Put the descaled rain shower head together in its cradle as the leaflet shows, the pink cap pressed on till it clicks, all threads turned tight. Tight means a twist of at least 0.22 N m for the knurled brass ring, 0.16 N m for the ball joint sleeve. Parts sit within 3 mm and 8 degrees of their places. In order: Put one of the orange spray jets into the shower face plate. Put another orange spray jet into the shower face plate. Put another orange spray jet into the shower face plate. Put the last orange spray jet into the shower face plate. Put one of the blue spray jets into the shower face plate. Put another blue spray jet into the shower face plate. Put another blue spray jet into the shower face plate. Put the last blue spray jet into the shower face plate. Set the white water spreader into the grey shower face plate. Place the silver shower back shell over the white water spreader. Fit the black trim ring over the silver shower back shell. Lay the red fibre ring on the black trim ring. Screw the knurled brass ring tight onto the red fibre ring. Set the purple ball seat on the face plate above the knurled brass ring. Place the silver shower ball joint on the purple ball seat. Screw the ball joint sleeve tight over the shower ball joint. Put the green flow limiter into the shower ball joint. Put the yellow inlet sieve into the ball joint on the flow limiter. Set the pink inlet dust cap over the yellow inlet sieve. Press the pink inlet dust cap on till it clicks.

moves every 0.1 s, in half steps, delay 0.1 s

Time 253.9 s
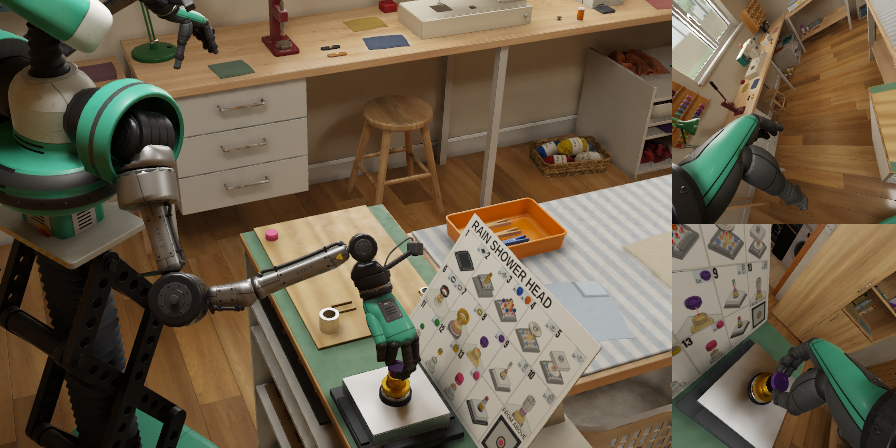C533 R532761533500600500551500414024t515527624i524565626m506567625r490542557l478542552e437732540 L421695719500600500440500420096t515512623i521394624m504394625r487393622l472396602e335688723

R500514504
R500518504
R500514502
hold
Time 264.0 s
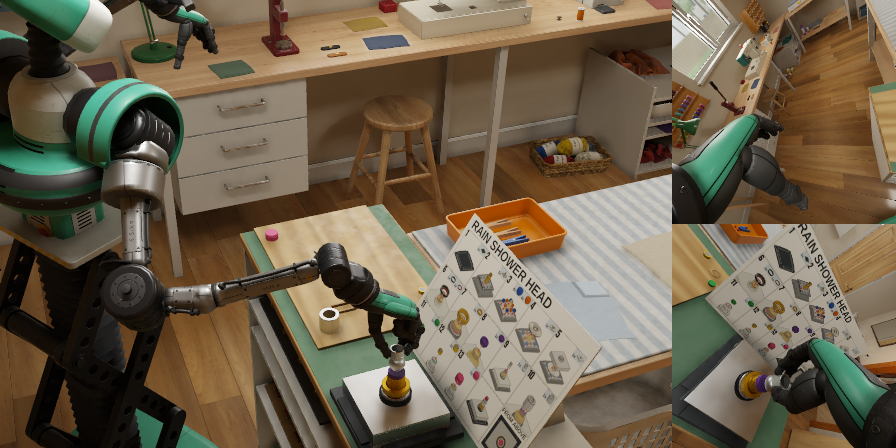C533 R532753535512597478590499544016t516530624i524560625m506563625r490543556l478541551e423719525 L421694719500600500440500420096t515512623i521394624m504394625r487393622l472396602e335688723

R502506500506500502500t500510498
R500508500504500502500
R500510500
hold
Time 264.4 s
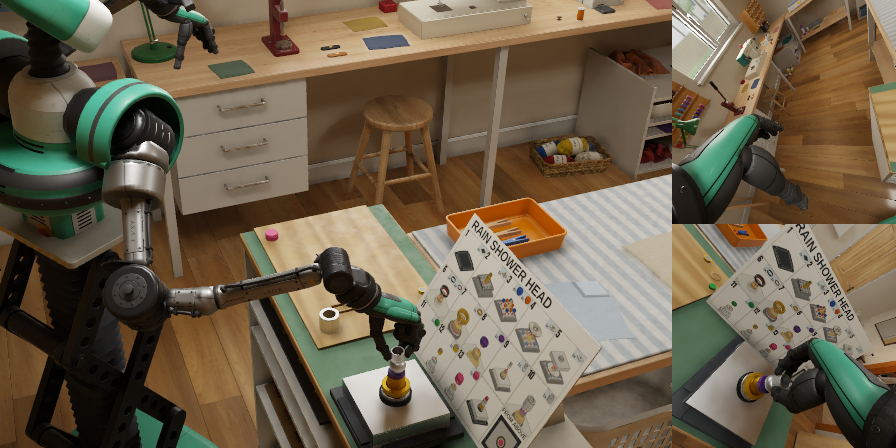C533 R532755535511598481590499544017t516530624i524560625m506563625r490543556l478541551e424719525 L421694719500600500440500420096t515512623i521394624m504394625r487393622l472396602e335688723

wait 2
R498502500t500505499i499498500m500497499
Rt500501500i500500501m500499500
Rt500499500i500501500m500501500
Rt500498500i500502499m500502500
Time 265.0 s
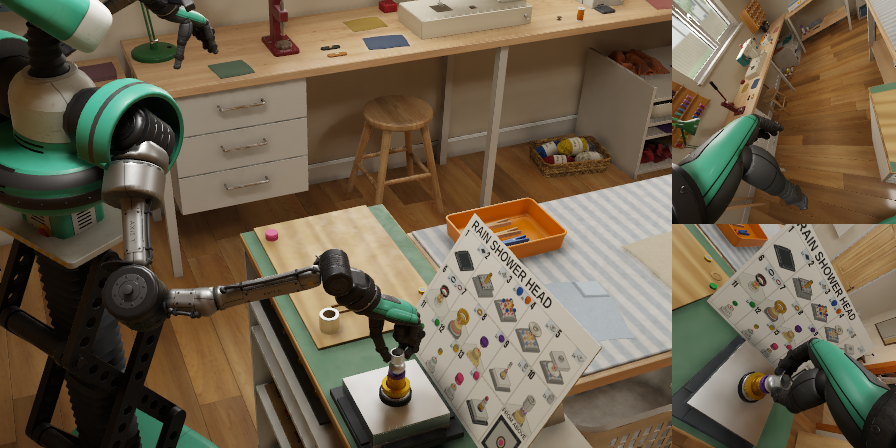C533 R532756535511598481590499544019t516529625i524560626m506564625r490543556l478541551e423719525 L421695719500600500440500420096t515512623i521394624m504394625r487393622l472396602e335688723

R500502500t500498500i500502499m500502500
Rt500497500i500503500m500503500
R500496500t500496500i500508500m500506500r500499504l500500502
R498490502r500499503l500499503
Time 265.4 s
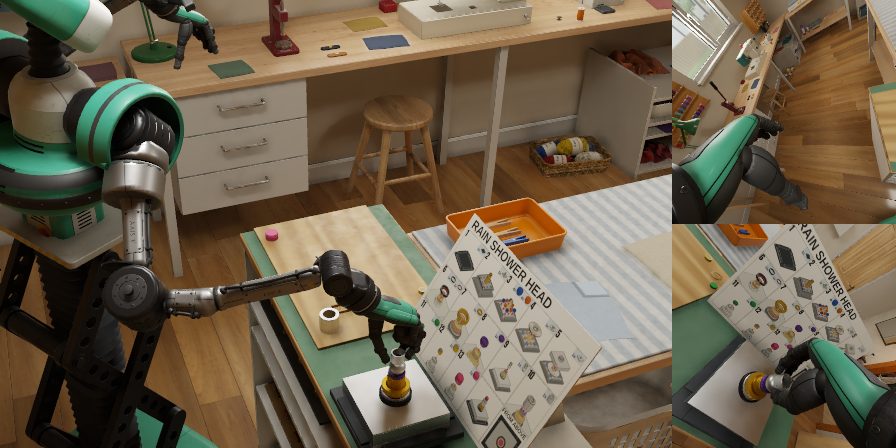C533 R532756535511598481590499544026t516525625i524565625m506568625r490542557l478541552e423719525 L421695719500600500440500420096t515512623i521394624m504394625r487393622l472396602e335688723

R494482508502498500500t499498500i500505500m501502500r500498506l501497504
R488480520502496502500i500503500m501500500r500499504l501498505
R475496545504492504500t499493500i500507500m500506500l500500503
R462516569506488504500t500490500i500510500m500510500r500500502l500500503
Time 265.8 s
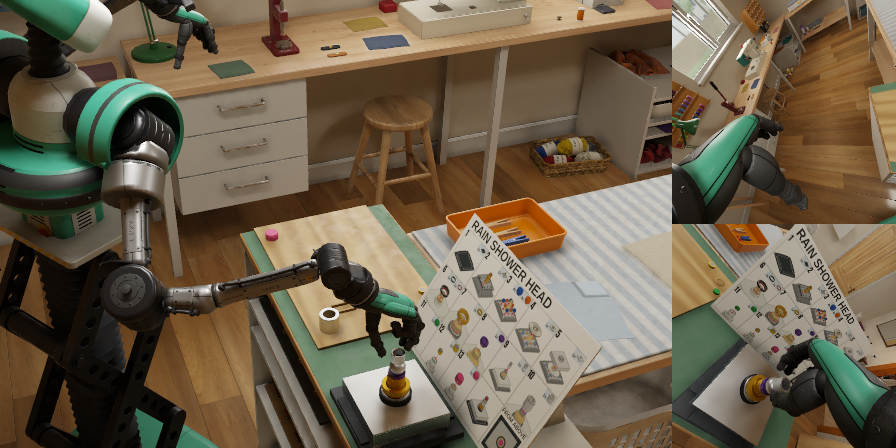C533 R529753539510598482589499546035t515522625i524572625m506572625r490541562l479539557e422719525 L421694719500600500440500420096t515512623i521394624m504394625r487393622l472396602e335688723

R452532585508484506500r500500502
R450534591508484506500r500500502
R448536593510484506500r500500502l500500501
R448536593510484506500
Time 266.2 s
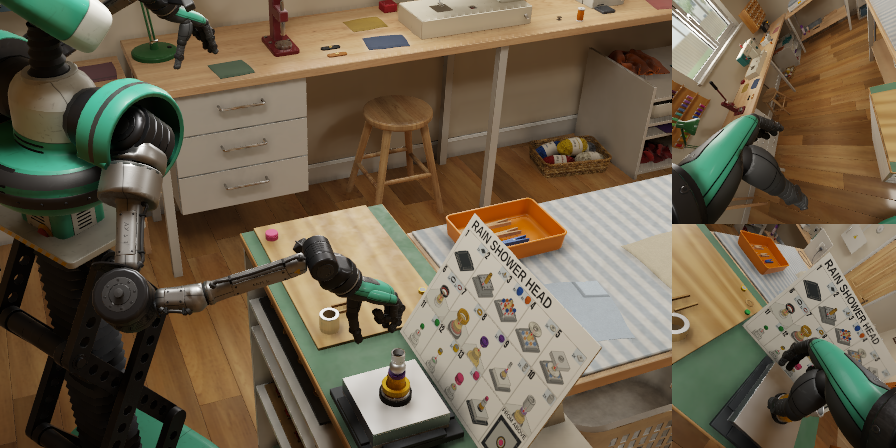C533 R520760557508599489583499555051t515514625i524580625m506580625r490541565l478539559e416723528 L421695719500600500440500420096t515512623i521394624m504394625r487393622l472396602e335688723

R450534593508482508500e484508506
R450534593508482508500r500500501
R448534591508484508500
R448534591508484508500
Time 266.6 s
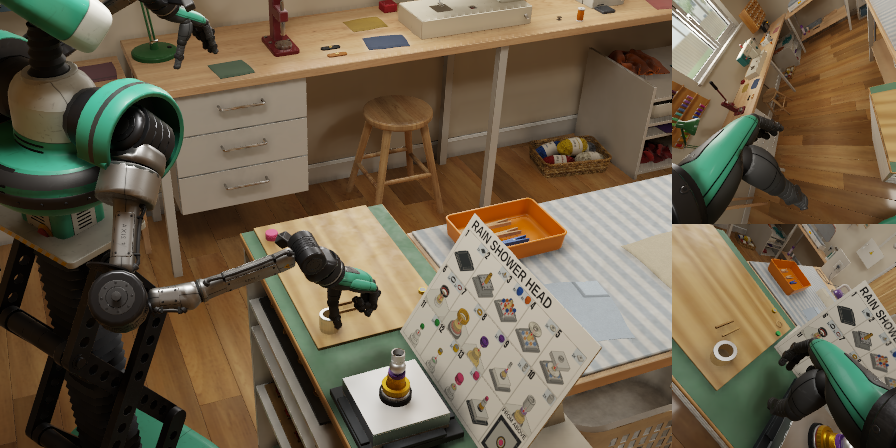C533 R510767576505600495576500565052t515513625i524580625m506581625r490541566l478539559e413725530 L421694719500600500440500420096t515512623i521394624m504394625r487393622l472396602e335688723

R452532589508484508500
R458532581506486506500
R469532557504490504500
R483532530
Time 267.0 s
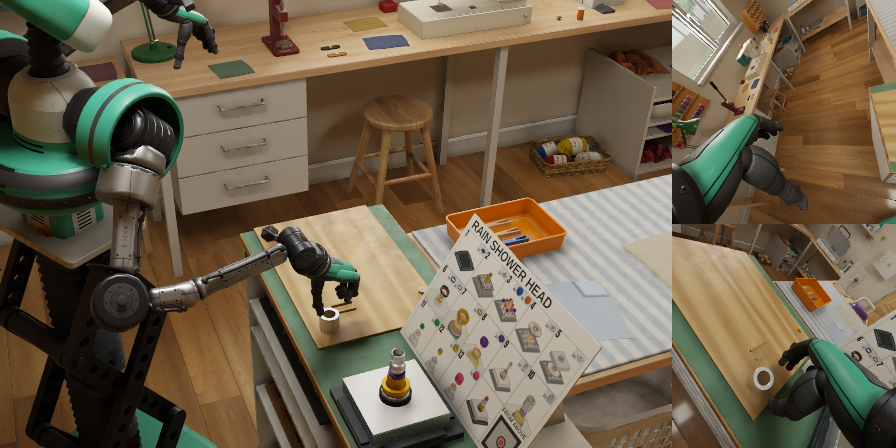C533 R502774593501600499570500572052t515513625i524580625m506581625r490541566l478539559e413728533 L421695719500600500440500420096t515512623i521394624m504394625r487393622l472396602e335688723

R494522510502498502500
hold
hold
hold
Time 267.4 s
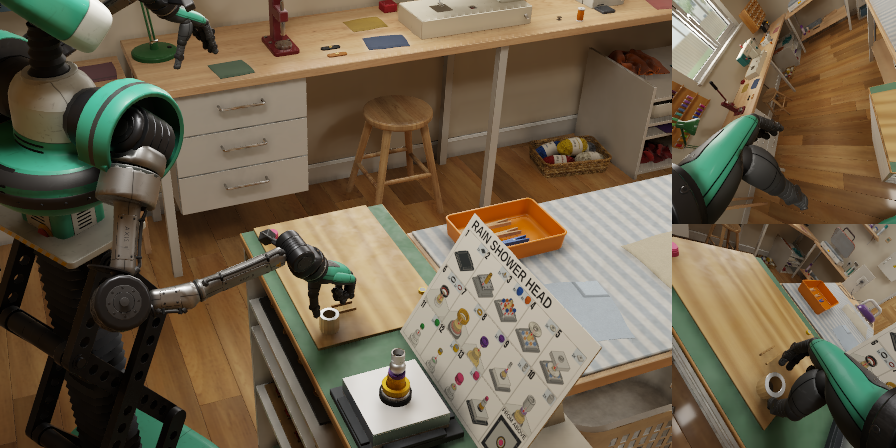C533 R501777594500600500569500572052t515513625i524580625m506581625r490541566l478539559e413729533 L421694719500600500440500420096t515512623i521394624m504394625r487393622l472396602e335688723

R500512498
R500526498t500503500i500497500m500497500
R500532498t500505500i500495500m500495500
R500528500t500505500m500495500
Rt500505500i500495500m500495500
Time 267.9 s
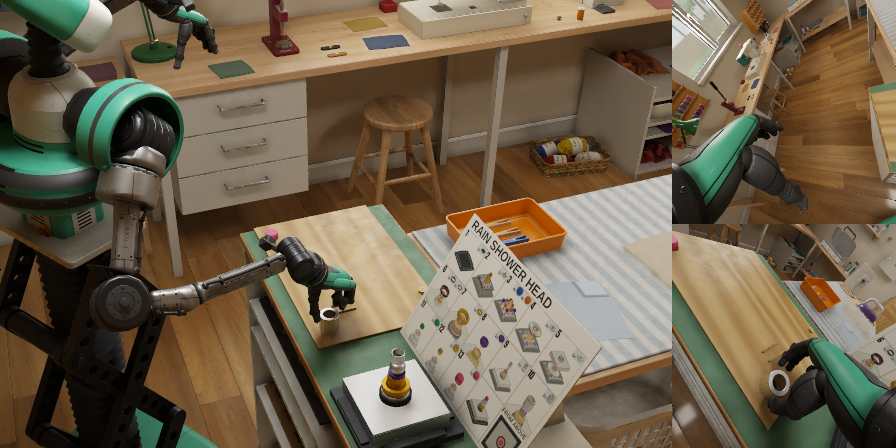C533 R501781594500600500569500572045t515517625i524576625m506577625r490541566l478539559e413730534 L421695719500600500440500420096t515512623i521394624m504394625r487393622l472396602e335688723

R500506500t500504500i500496500m500495500
Rt500504500i500496500m500495500
Rt499500500i500496500m500501500
Rt500503499i499500500m500499499
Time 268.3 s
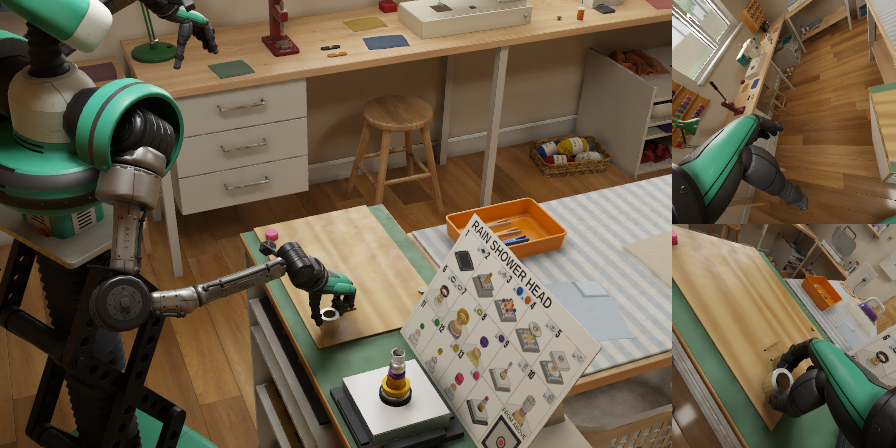C533 R501783594500600500569500572038t515519625i524571625m506573626r490541566l478539559e413730534 L421695719500600500440500420096t515512623i521394624m504394625r487393622l472396602e335688723

Rt500509499i499498500m500496499r500500499l501500499
Rt501512498i499497499m500494499r500500497l501500497
Ri500496499m500495499
R500498500t501511498i500494499m500494499r500500497l501500497
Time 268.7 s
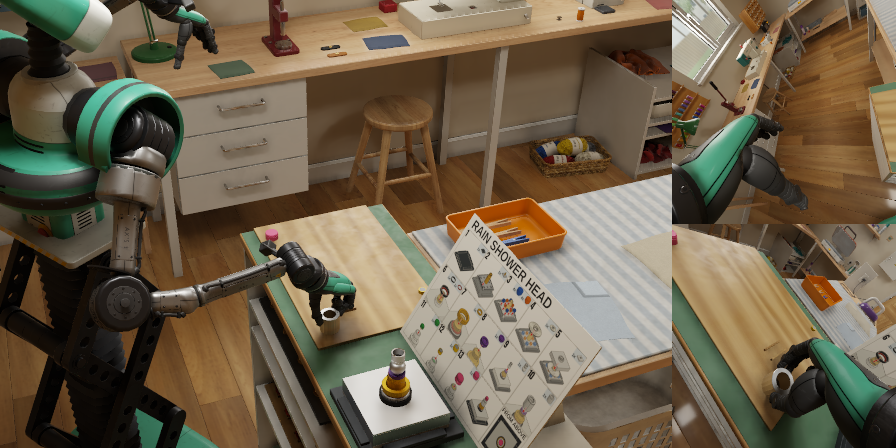C533 R501783594500600500569500572036t515521625i524572625m506573625r490540564l479539557e412730534 L421694719500600500440500420096t515512623i521394624m504394625r487393622l472396602e335688723

R500484498r500500497
R504466492500498500500l501501498
R515448472500490500500i499495499r500500497l500500498
R527436449500482500500
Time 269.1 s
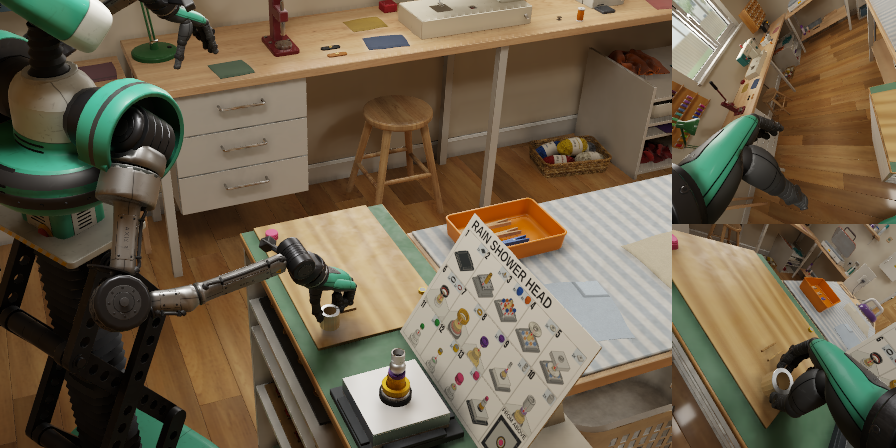C533 R502777591500600500567500574035t516521625i524571625m506572626r491540560l479540554e414728532 L421695719500600500440500420096t515512623i521394624m504394625r487393622l472396602e335688723

R536428433500478500500t500512498i499494499m500493498r499500497l500500498
R540424427502476500500t500514497m500492498
R542422425502476502500t501515497i499493499r500501498
R540422425500474502500l500501499
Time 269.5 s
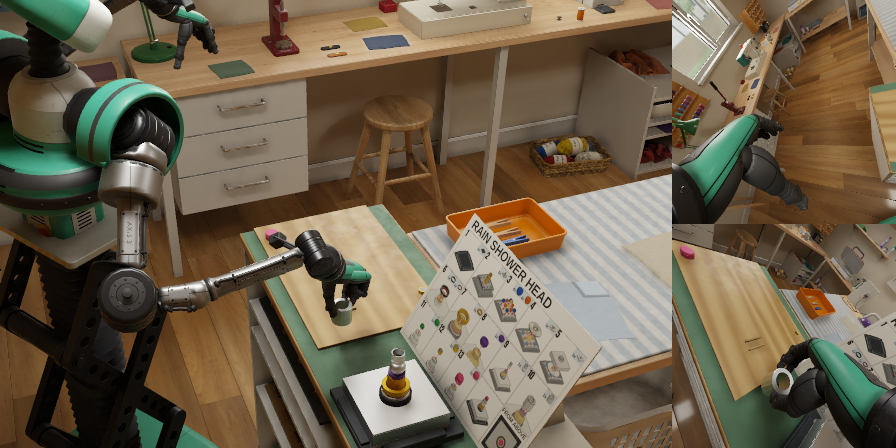C533 R509762577500600500554500584035t515522625i524571625m506572626r490540558l479540552e421720526 L421694719500600500440500420096t515512623i521394624m504394625r487393622l472396602e335688723

R540422427500474500500e548486495
R540422427500474500500r499501499l500501499e552496505
R542426423500474500500
R544434417498474500500
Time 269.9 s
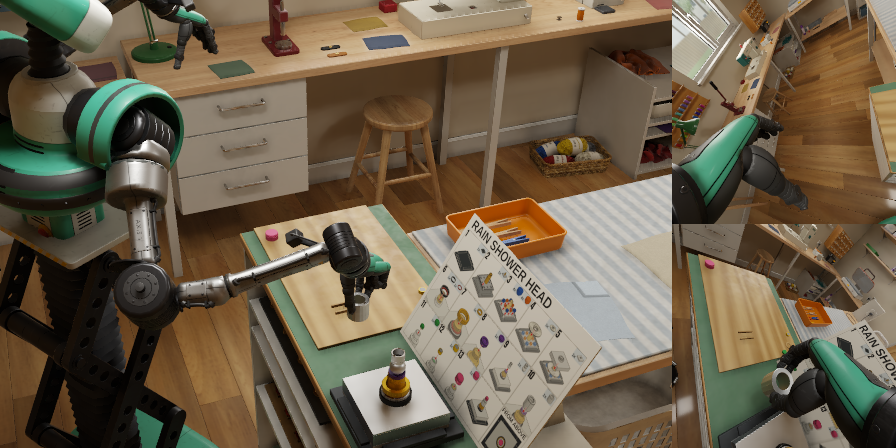C533 R517747562500600501538499592035t515522625i524571626m506572626r490542557l478541551e431717525 L421695719500600500440500420096t515512623i521394624m504394625r487393622l472396602e335688723

R548452411498472500500m500492497r500502499l500501500
R550470407500470500500
R552488407500468500500
R548502413498470500500
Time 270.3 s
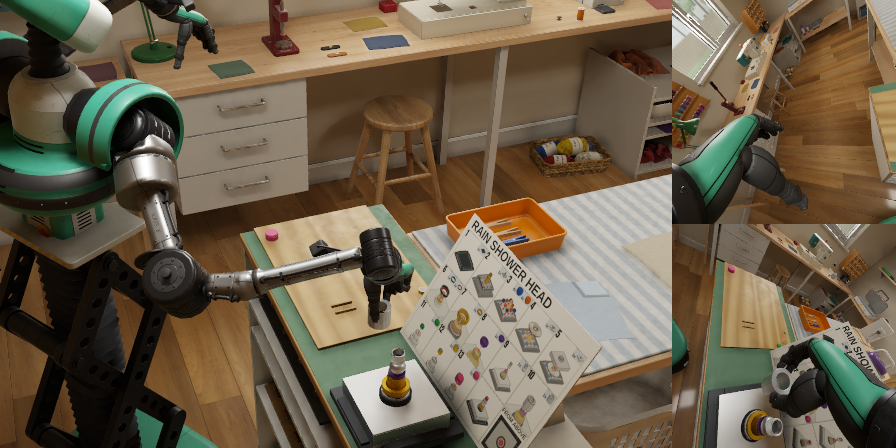C533 R526740543500600501518499598035t516521625i524571626m507572625r490543556l478542551e445708525 L421694719500600500440500420096t515512623i521394624m504394625r487393622l472396602e335688723

R536512435498478500500
R521514459498488500500
R510510480498494500500
hold
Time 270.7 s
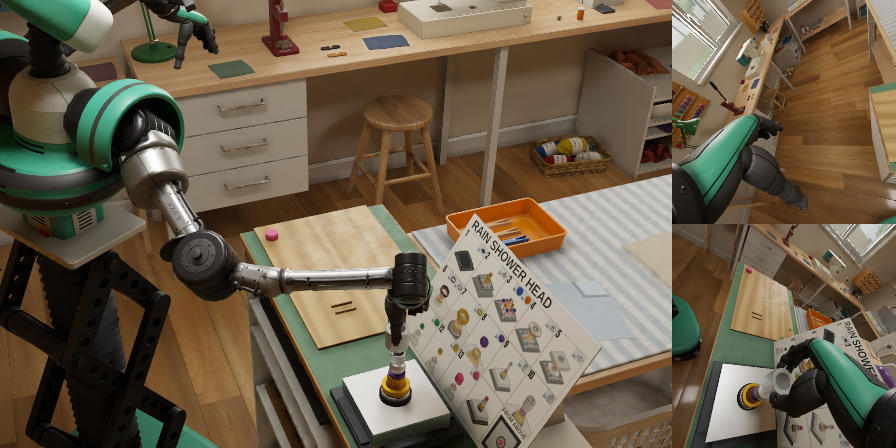C533 R532742534500600501507499600035t516521625i524571626m507572625r490543556l478542551e454703527 L422695719500600500440500420096t515512623i521394624m504394625r487393622l472396602e335688723

hold
hold
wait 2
R500500500
R500502500
